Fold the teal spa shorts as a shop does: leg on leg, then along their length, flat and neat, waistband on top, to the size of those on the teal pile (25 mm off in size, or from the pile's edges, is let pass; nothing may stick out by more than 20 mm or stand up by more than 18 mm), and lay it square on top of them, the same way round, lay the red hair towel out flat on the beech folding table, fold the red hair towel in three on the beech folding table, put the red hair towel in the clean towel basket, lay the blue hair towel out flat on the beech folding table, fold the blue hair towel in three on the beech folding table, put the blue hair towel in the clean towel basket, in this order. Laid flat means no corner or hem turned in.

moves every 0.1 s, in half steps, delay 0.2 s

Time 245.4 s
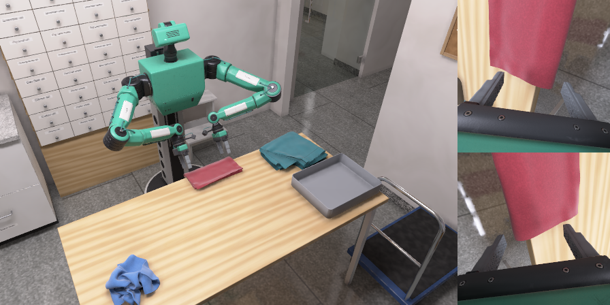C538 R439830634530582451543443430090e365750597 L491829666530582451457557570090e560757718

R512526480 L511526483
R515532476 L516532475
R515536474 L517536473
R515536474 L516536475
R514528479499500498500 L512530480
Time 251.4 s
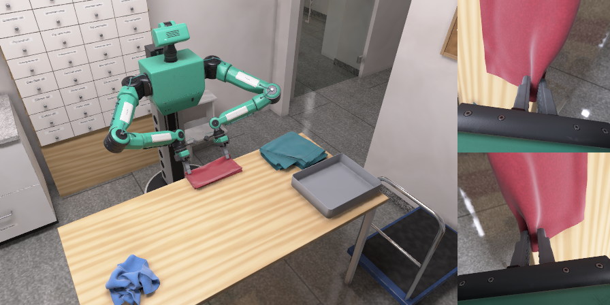C538 R441837630530582451543443430011e365754597 L493836662530582451457557570012e559760719

L499498503498500501497
R499498503500500500540 L499498503498500501540
R497496504500500500540 L497496504500500500540
R497494506499500498540 L494494506500500500540
R495492507499500498540e504494500 L493492508500500500540
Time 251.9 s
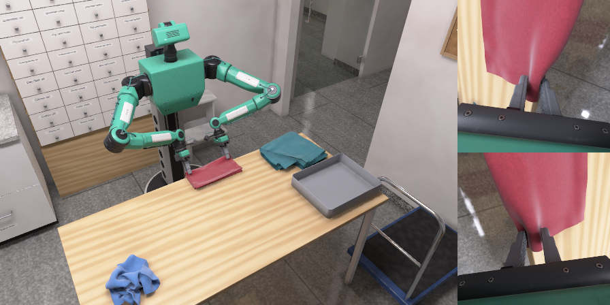C538 R441837630530582452543443430035e365754597 L493836662530582451457557570031e559760719

R495492507500500500536 L496492509499500498540
R497492506 L498492508499500498523
R497494506 L496494505500500500500
Le499492494
hold
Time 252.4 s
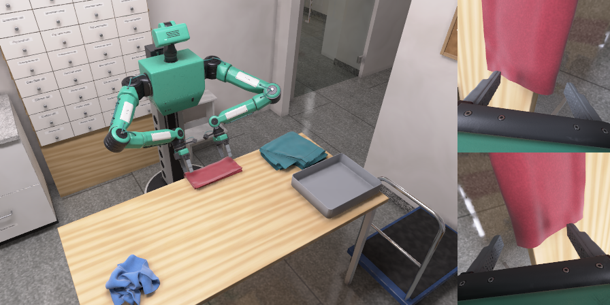C538 R440836632530582451543443430100e365752597 L492835664530582451457558570100e559760719

hold
hold
R503508494 L504506495
R509516484 L510516485
R517526473 L516526475
R521528466 L517530473
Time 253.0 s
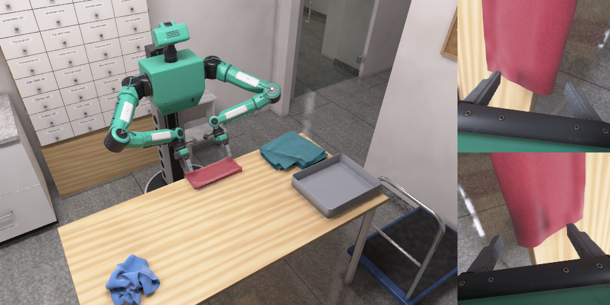C538 R440836631530582451543443430100e365753597 L492835663530582451457557570100e559759718

R518526470 L516528475
R514520479 L513520482
R506510490 L506510490
R501500497 L501500497
R498490501 L500490500
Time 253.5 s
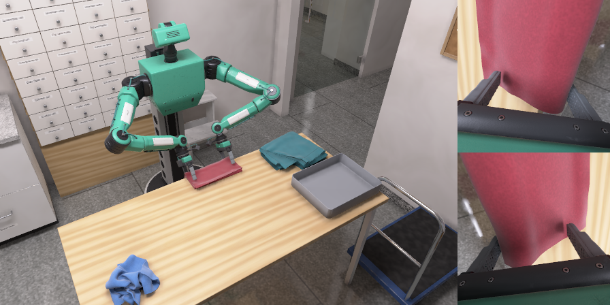C538 R445843624530582451543443430100e366755598 L497842657530582451457557570100e559761718

R500482500 L500480500
R500472500e501478497 L502470499
R502462499e501472497 L503464496
R504458498e498470496 L502462495
R503462496 L502462495
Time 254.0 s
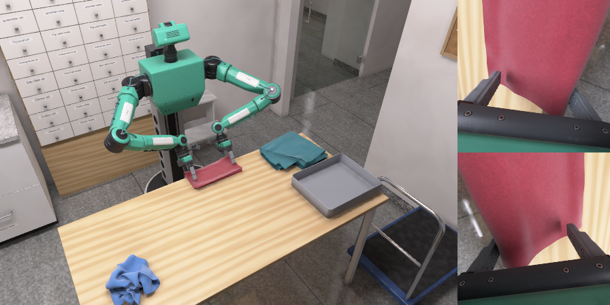C538 R445840623530582451543443430100e365753597 L497839656530582451457557570100e559759719

R501470497 L503468496
R501476497 L501476497
L500486500
hold
hold
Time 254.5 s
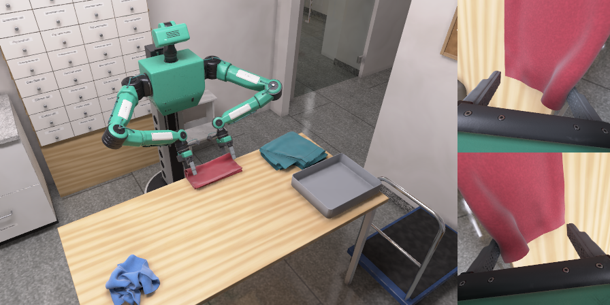C538 R446832622530582451543443430100e364746597 L498831655530582451457557570100e561754719

hold
R497500504498500501460 L497502504500500500460
R496502509498500501460 L495504507500500500460e497498495
R491506514500500500460 L491506514500500500460
R489510517500500500477 L491508516
R490510515 L490510515
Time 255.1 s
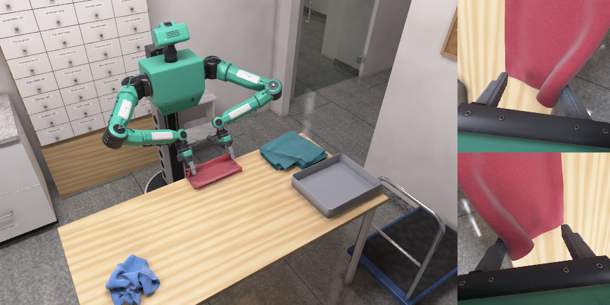C538 R446832623530582451543443431073e365747597 L498831655530582451457557570068e560754719

R495506512 L492506511
R497502506
hold
hold
hold
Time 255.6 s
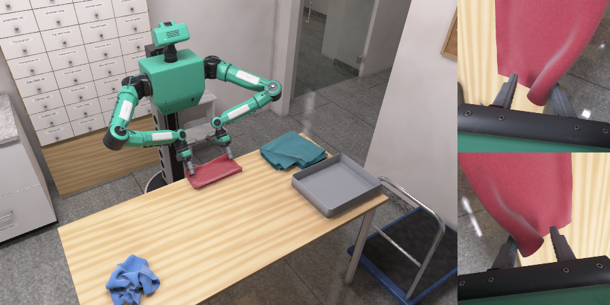C538 R444834626530582451543443431050e365749597 L496833658530582451457557570050e560756719

R499500503500500500460 L499500503500500500460
R497502504500500500460 L497502504500500500460
R497504506500500500460 L497504506500500500460
R497506506500500500490 L497506506500500500490
R497506506500500500495 L497506506500500500495
R497504504499500498490 L497504504500500500494
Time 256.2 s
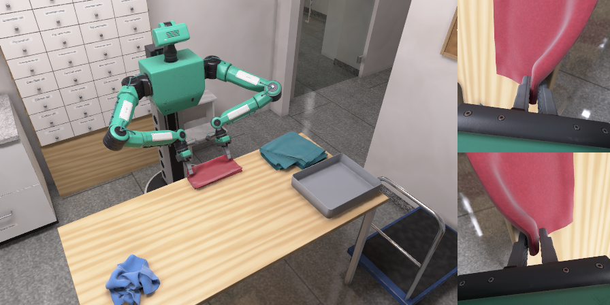C538 R444834626530582451543443430010e365750597 L496833658530582451457557570008e560756719

R498500501499500498491
R498498501500500500495
R499498503500500500495
R499498503
hold
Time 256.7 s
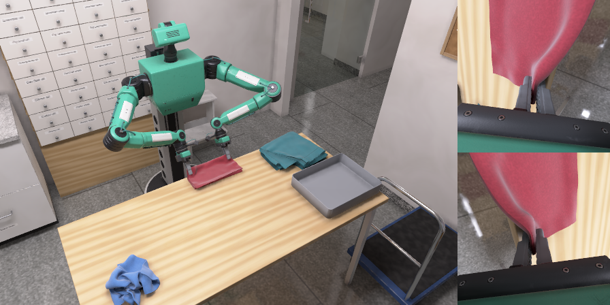C538 R443835627530582451543442430007e365751597 L495835659530582451457557570008e560757719

hold
R501484497501500502500 L501484497
R503470494 L504470491
R508458489503500501500e496462497 L509458486503500501500
R509454486 L510454485
R512444480504500503500 L512446480504500503500
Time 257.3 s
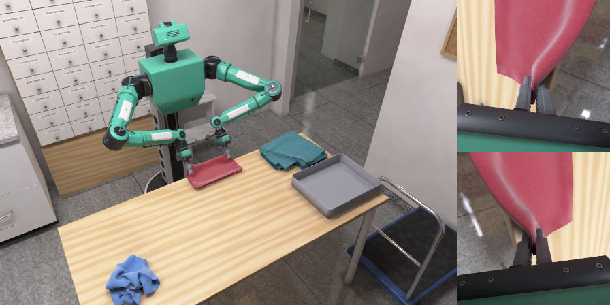C538 R444832626530582451543443430007e364749597 L496832658530582451457557570008e560755719

R513440477 L515442476504500503500e506450503
R518434470504500503500 L518434470504500503500
R521432464505500504500 L522430465505500502500
R527426454505500504500e488442504 L528426455506500503500
R531424447506500503500e489438506 L535424447506500503500
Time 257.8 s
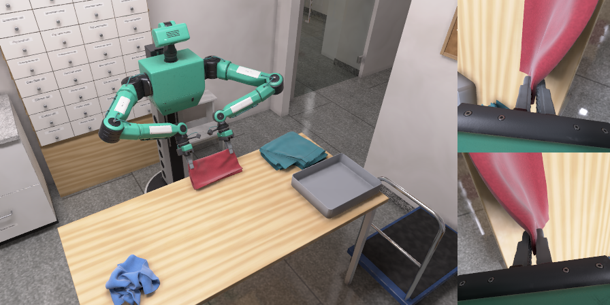C538 R447818620528584454544446428007e361737596 L500817652528584454456554572008e562743720

R536424440506500503500 L539424441506500503500
R540426435507500505500 L540426435506500503500
R540430431507498505500 L543432432506500503500
R543432427506498503500 L545434428505500504500
R545436424505500504500 L548438424505500504500e489472483
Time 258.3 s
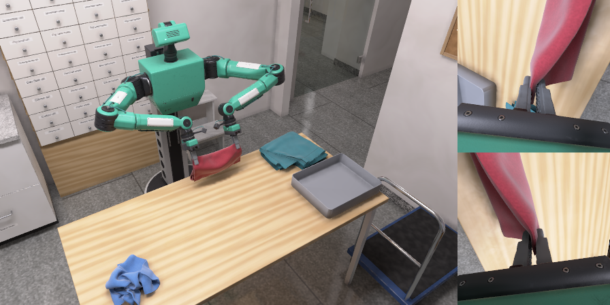C538 R456799605525588459546452425007e359722598 L509798637526588459454548575008e562730721

R547442423505500504500 L550444423506500503500e483476473
R549452422504500503500 L551452421506500503500e479482466
R548462420504500503500 L551462421504500503500
R550470419504500503500 L551470421504500503500
R548474420504500503500e558504503 L549476422
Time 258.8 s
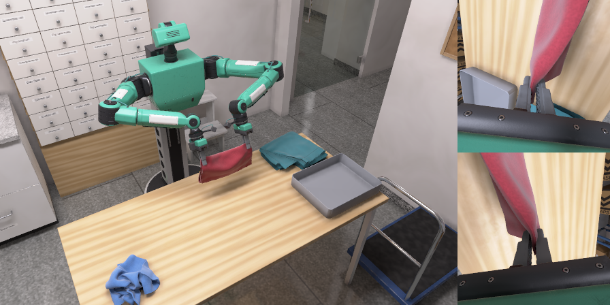C538 R469784584522590463547457423007e365716599 L522783617522591464453542577008e559723716

R546480425e559506505 L544480426503500501500
R542482430501500502500e562510505 L543484432503500501500
R538486436 L539486438
R535488443503500501500 L535488443500500500500
R530492450 L530492450500500500500
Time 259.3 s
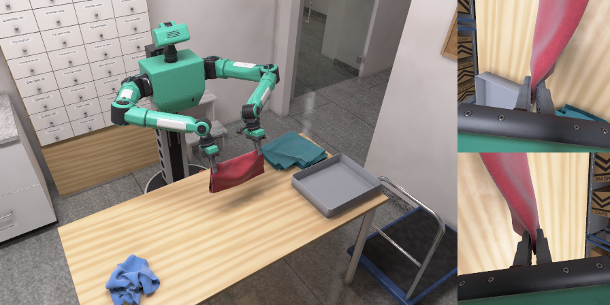C538 R482778563520592467548461422007e379717600 L535777596520592467452539579008e551723704

R526494456 L526496456
R522496465 L523498463500500500500
R517496473 L519496472
R509496484 L510496485
hold
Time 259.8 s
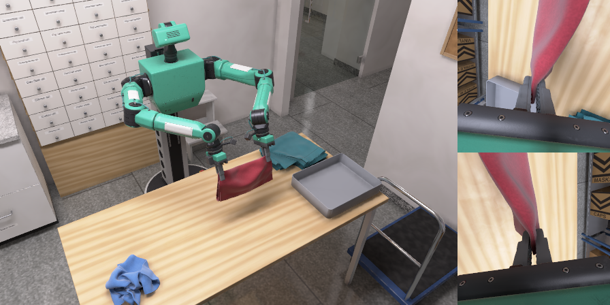C538 R490776550520593468549463421007e392721602 L543776582519593468451538579008e543725694

hold
hold
R496498502 L497498504502500499500
R496498502501500502500
hold
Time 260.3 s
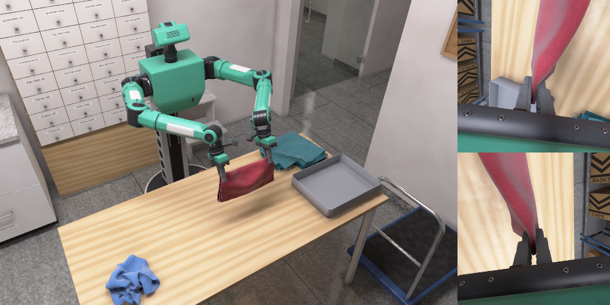C538 R492776547520592468548462421007e394721602 L545775580520592467452538579008e542726692

hold
hold
hold
hold
hold
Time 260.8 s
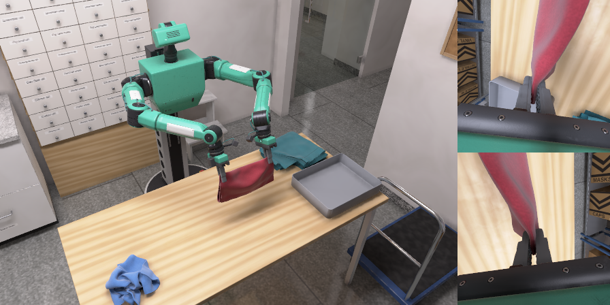C538 R491776547520593468549462421007e395721602 L544775580520593468452538579008e541726692

hold
hold
hold
hold
hold
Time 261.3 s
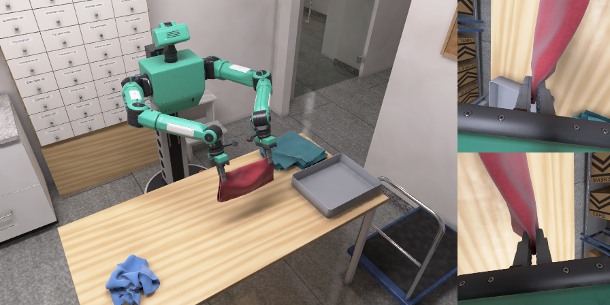C538 R491776547520593468549462421007e395721602 L545775580520593468452538579008e541726692

hold
hold
B502503500
B505510500
B509518500
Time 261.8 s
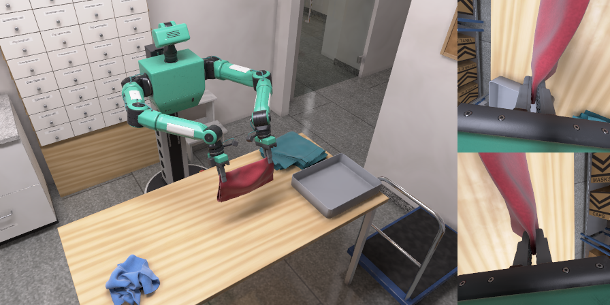C538 R491776547520593468549462421007e395721602 L545775580520593468452538579008e541726692

L506500503 B513526500
B517534500
B520541500
B523546500
B526551500
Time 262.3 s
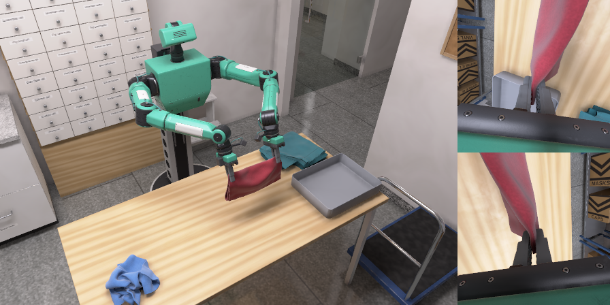C538 R503776548520593468549462421007e407721604 L556775581520593468452538579008e553726692

B529556500
B531560500
B532562500
B532563500
B532564500
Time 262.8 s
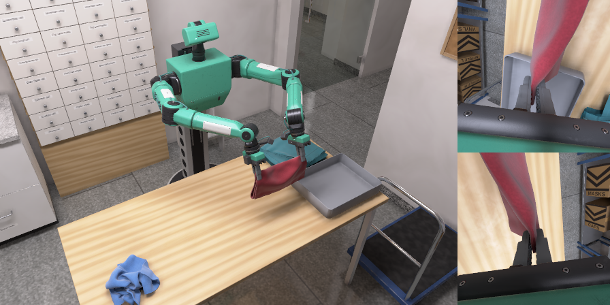C538 R534776551520593468549462421007e438721606 L587775583520593468452538579008e584726695

B532564500
B532562500
B531560500
B529556500
R496498502 B526551499
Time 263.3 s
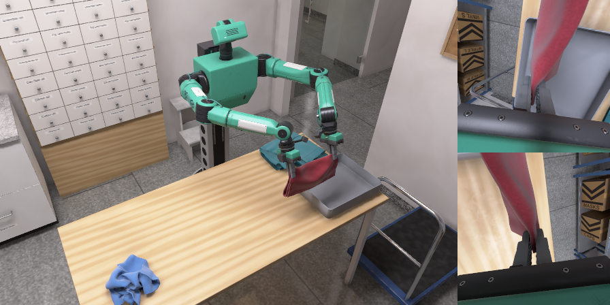C538 R572776554520593468549462421007e475721609 L625775586520593468452538579008e622726698

B523546500
B520540500
B517533500
B513526500
B509519500
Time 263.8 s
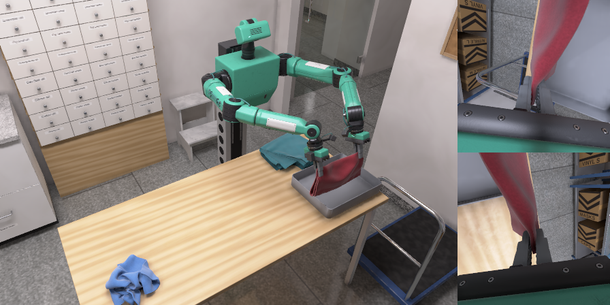C538 R601776556519593468549462421007e504721611 L655775589520593468452538579008e651726700

B505510500
hold
hold
hold
hold
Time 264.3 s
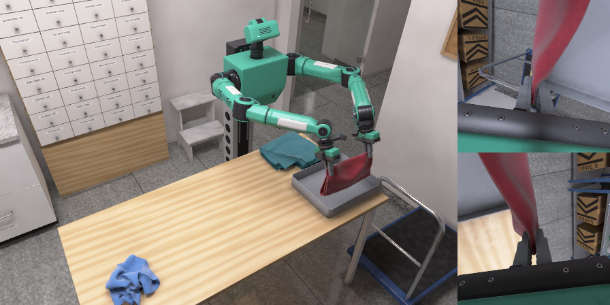C538 R611776557519593468549462421007e514721612 L664775590520593468452538579008e661726701

hold
hold
hold
hold
hold
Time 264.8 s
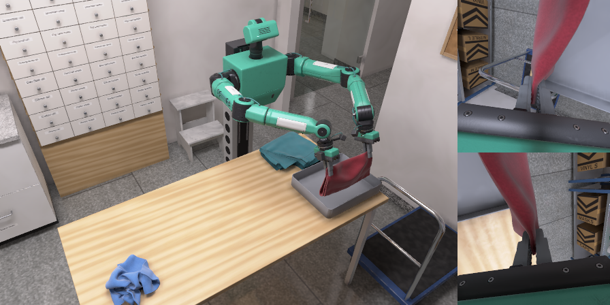C538 R611776557520593468549462421007e514721612 L664775589520593468452538579008e660726701

hold
hold
hold
hold
hold
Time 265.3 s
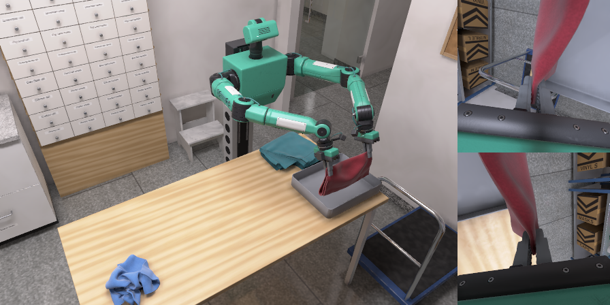C538 R610776557520593468549462421007e514721612 L664775589520593468452538579008e660726701

hold
hold
hold
hold
hold
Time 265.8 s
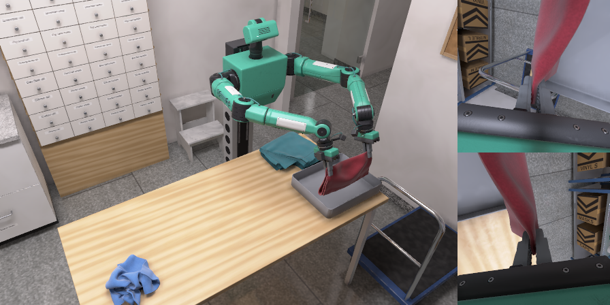C538 R610776557520593468549462421007e514721612 L664775589520593468452538579008e660726701

hold
hold
hold
R516506509 L516506512
R535516518 L534514521
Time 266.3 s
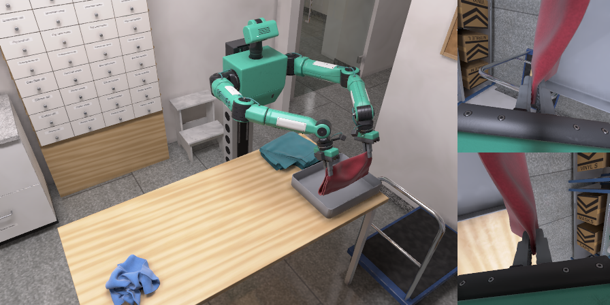C538 R610776557520593468549462421007e514721612 L664775589520593468452538579008e660726701

R548524526 L551524527
R548528526 L554530528
R539534522 L540534524
R526540518 L526538518
R516544512 L517546514
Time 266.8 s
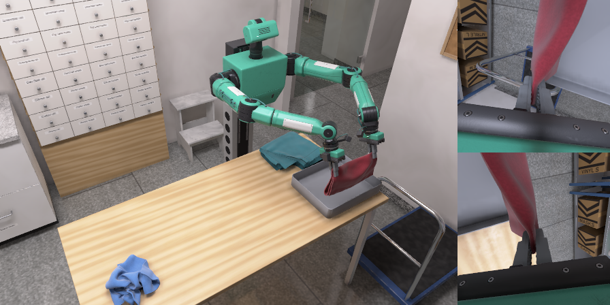C538 R619781561519593468549463421007e522724615 L673780594520593468452538579008e665729706

R510550510 L513552511
R507556510 L507554510
R503556510 L500556509
R491554514 L494554514
R485550522499500498500 L485550524
